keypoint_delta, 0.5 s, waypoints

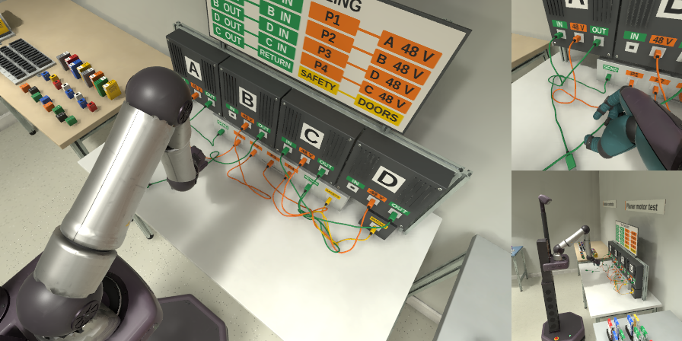R -220 839 601, -47 83 31, 54 -1 84, 16, tips 15 25 125, 15 69 125, 6 43 74, -10 40 66, -21 39 59. Base. Camera 1760, 2 83 56, 100 -3 0

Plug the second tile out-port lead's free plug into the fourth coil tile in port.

R429539533498498405453499425t500500500i500500500m500500499r500500500l501500500 B500500500
